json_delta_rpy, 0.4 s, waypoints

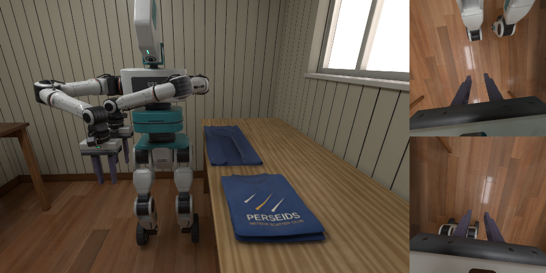R 491 -141 73, 1 0 -100, -1 -100 0, 38. L 324 -140 74, 0 0 -100, 0 100 0, 38. Base. Camera 1188 191 507, -94 6 -35, 6 100 0

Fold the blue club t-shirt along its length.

{"right": {"position": {"x": -0.6, "y": -0.1, "z": 0.4}}, "left": {"position": {"x": -0.7, "y": -0.1, "z": 0.3}}, "base": {"forward": 74.9, "left": 0.0, "turn_left": 0.0}}
